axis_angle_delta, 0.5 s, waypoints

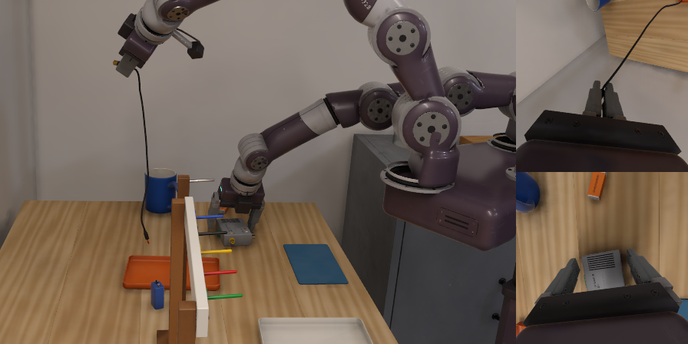R 530 208 27, 41 -12 -90, -47 -88 -10, 88. L 548 483 413, 75 -8 -65, -38 76 -53, 10. Camera -565 1201 652, 68 -66 -32, -68 -73 6

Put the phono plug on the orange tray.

right position: -1.3 -0.7 4.6; rotation: 0.53 0.51 -0.68 6.2
left position: 0.4 0.4 0.0; rotation: 0.51 -0.47 0.72 0.3; gripper: 0.0
